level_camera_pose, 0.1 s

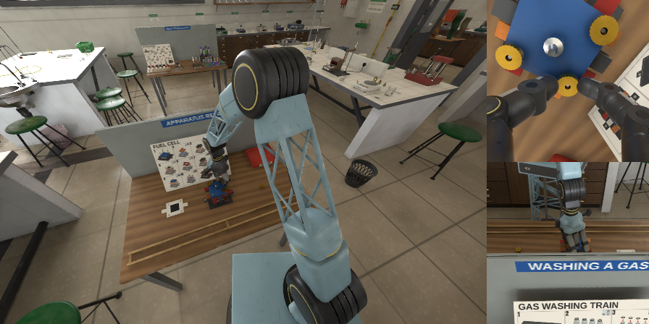R -131 750 571, 0 100 0, -73 0 68, 19, tips 0 -22 175, 30 112 168, 0 20 177, -30 115 164. Camera 1643, 0 73 69, 100 0 0
R467688393500600500427500568019t500500500i500500500m500500500r500500500

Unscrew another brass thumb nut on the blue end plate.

R467687393500600500404500529004t500521491i500497502m500467484r500492505
